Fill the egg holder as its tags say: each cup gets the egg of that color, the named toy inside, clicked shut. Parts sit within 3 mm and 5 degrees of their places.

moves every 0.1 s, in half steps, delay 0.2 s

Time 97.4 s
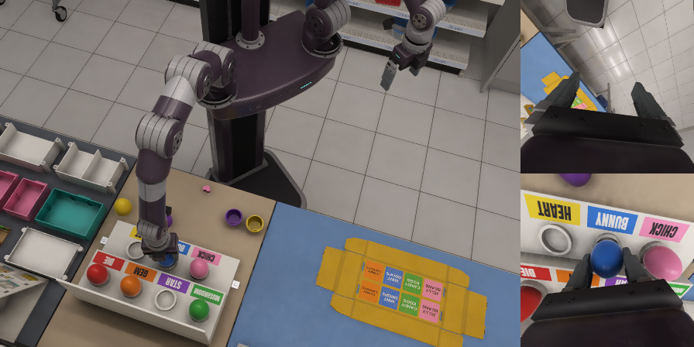C561 R438837366500600500600500502054e450718396 L605748465499600500586500552094e564655507

R501500503500500500500
hold
R499494502
R500480506
R501464513
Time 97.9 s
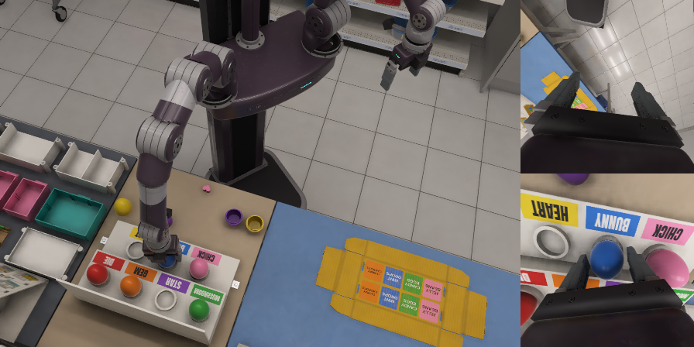C561 R439839366500600501600500502068e450720395 L605748465499600500586500552094e564655507

R508440531
R514426552
R525444580
R537476600502498501469
R543500606503492499500
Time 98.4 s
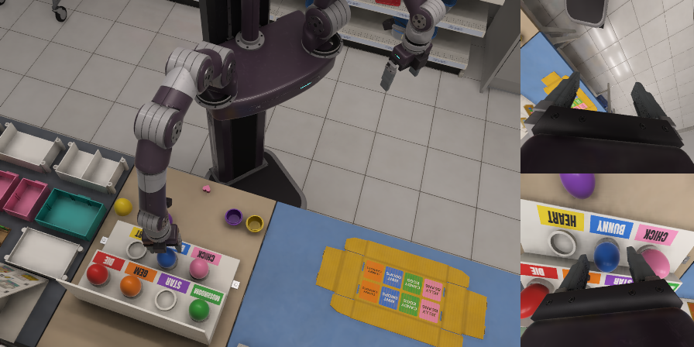C561 R440828371500600500600500502068e451708400 L605748465499600500586500552094e564655507

R545512607501486498500
R542520604501482498500e517506534 Le501500498
R543522600503480499500e530518563 Le500498500
R543522600502480501500e538524587 Le502498501
R543522602500480500500e540524597 Le500498500
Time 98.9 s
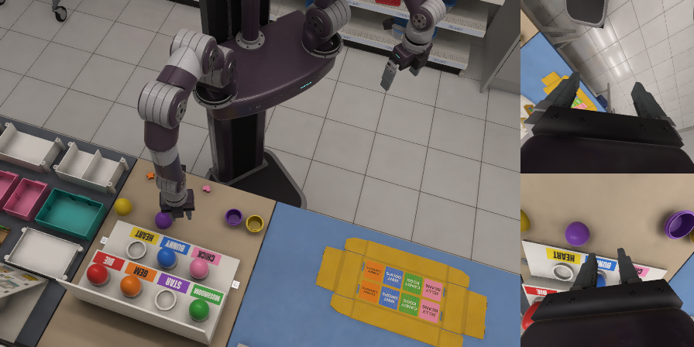C561 R450828397500600500599500511037e454702407 L605748465499600500586500552094e564655507

R537520589500484500500e532522579 Le501500498
R528516562501488498500e519514541
R517510545503492499500e507508511
R513508539502494501500e504506501
R513508539502492501500e502506494
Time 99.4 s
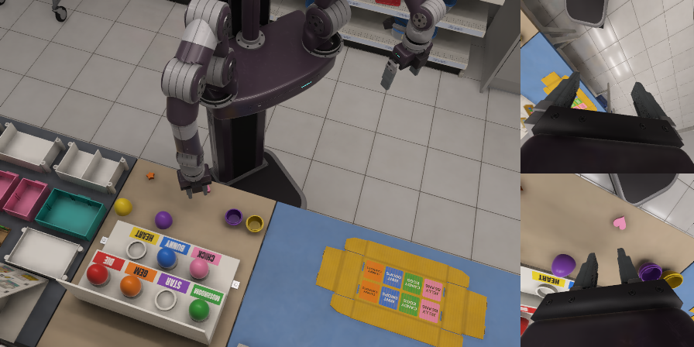C561 R460833419500600499596500526037e463707427 L605748466499600500586500552094e564654507

R517508539502492501500e501510487 Le500502500
R517508539500492500500e499512487
R512506530e497510490
R507502515e498506495
R502500505e498502495 Le498504499
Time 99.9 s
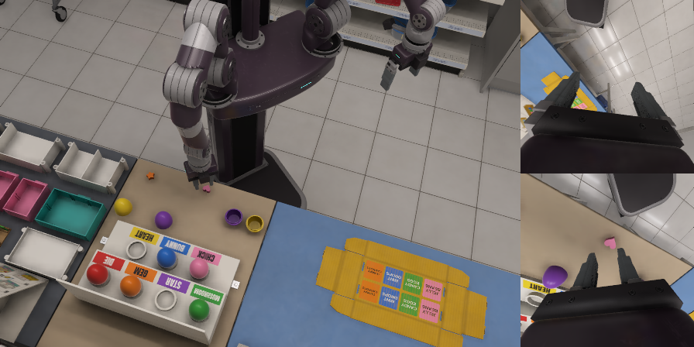C561 R464836428499600500594500533037e464709425 L605748466499600500586500552094e564654507

hold
hold
hold
R499508502501498498500
R500518500e491520484
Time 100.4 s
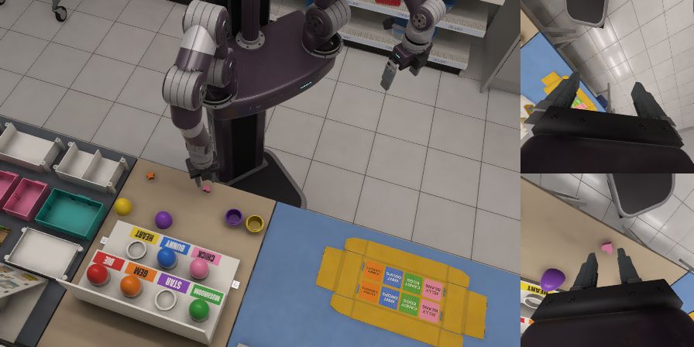C561 R465836430499600500594500533037e463710424 L605748466499600500586500552094e564654507

R500532500e490538475 Le500500500
R501544498e492550471 Le500498500
R499546497e488552470
R500538500e490544475 Le497504501
R499524502e494530481
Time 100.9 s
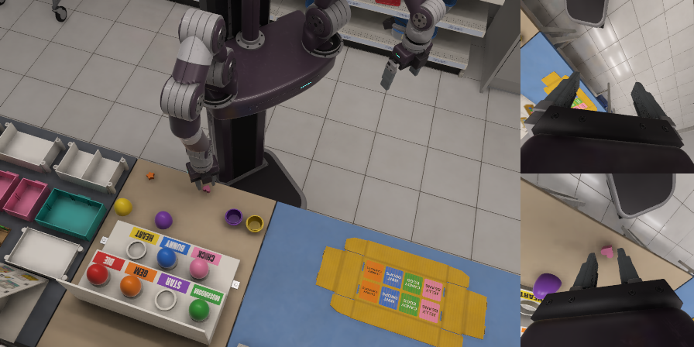C561 R465843430500600501594499534037e461717420 L605748466499600500586500552094e564654507

R499512502e496518488 Le500498500
R500506500
hold
hold
R501498503500500500476
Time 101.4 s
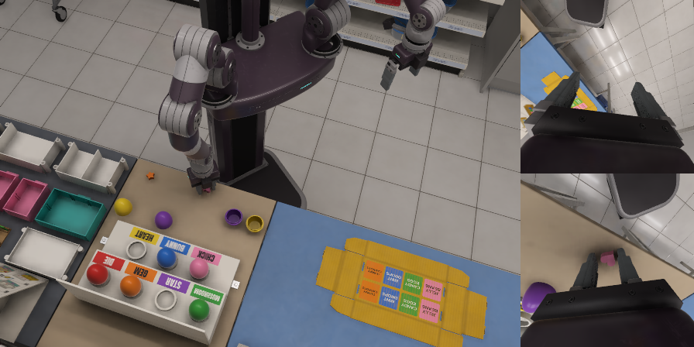C561 R465849430500600501594500534037e460724415 L605748466499600500586500552094e564655507

hold
hold
R500498500
R500496500
R499484502
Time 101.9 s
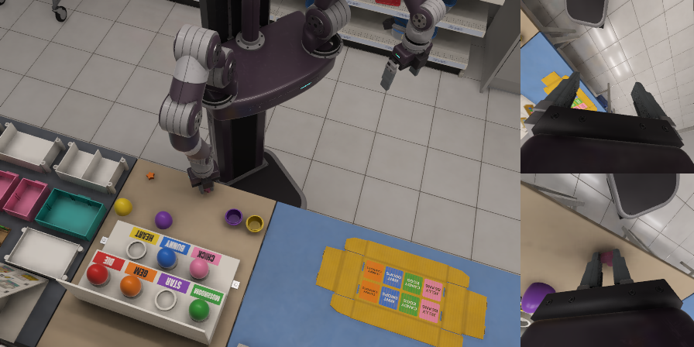C561 R465849430500600501594500534022e460724415 L605748466499600500586500552094e564655507

R502466501
R512444490
R528432476500498500500
R553450456
R572478440501496498500
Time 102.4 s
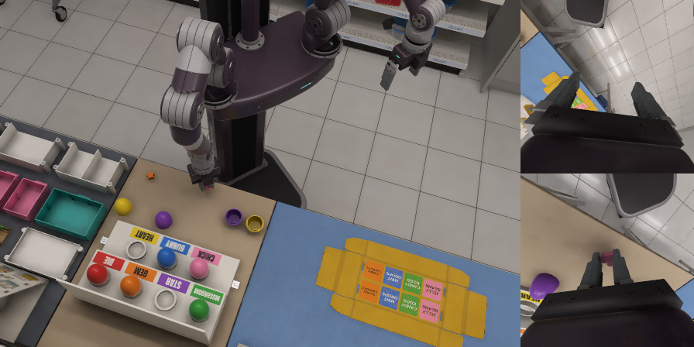C561 R466841428500600500594500534022e462717416 L605748466500600500586500552094e564655507

R582496431501494498500
R585498429
R585498429499496497500
R584498431499496497500
R581498432498496499500
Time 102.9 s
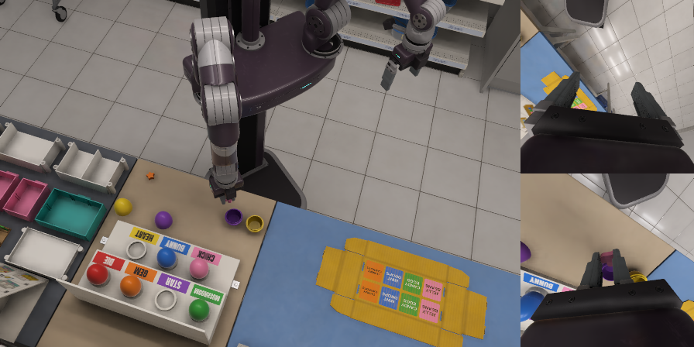C561 R486836412500600501593500537022e485709413 L605748465500600500586500552094e564655507

R575500438498496499500e565502452 Le500498500
R558500454499496497500e554500448 Le501496498
R539502470e538502461 Le503496499
R518500486e519502484
Re506500496
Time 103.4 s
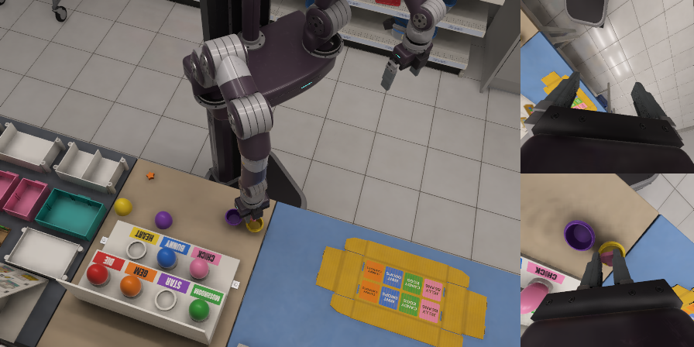C561 R505836397500600501591500541022e501709404 L605748465500600500586500552094e564655507

R499498502
hold
hold
R498508499499500502500
R498518499
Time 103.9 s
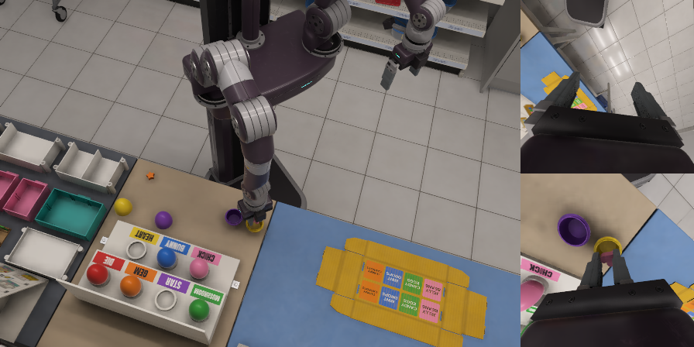C561 R506836396501600500591499541022e503709402 L605748466499600500586500552094e564654507

R497520501
R497518501
R497512501
R499508502500500500510
hold
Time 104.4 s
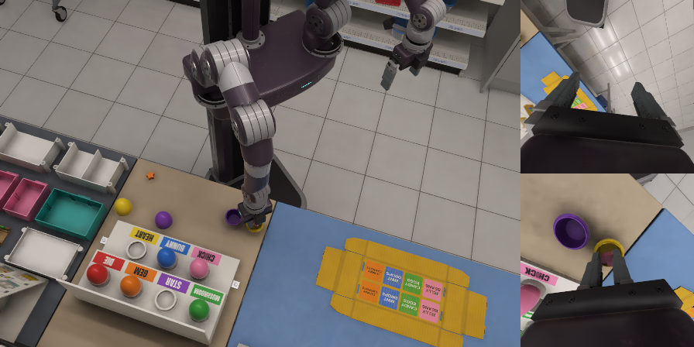C561 R506841395500600500591500541022e503714403 L605748466499600500586500552094e564654507

hold
hold
R497496501
R496484500
R486470503500500500538
R454468508
